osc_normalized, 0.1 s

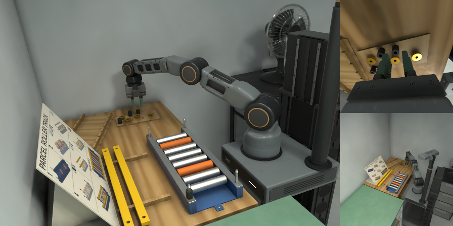R 424 -506 64, 0 1 -100, -99 14 1, 28. Base. Camera 691 813 616, -28 -86 -42, -94 34 -8

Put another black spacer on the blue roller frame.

[0.000, 0.000, 0.000, 0.000, 0.000, 0.000, 0.39, 0.000, 0.000, 0.000]
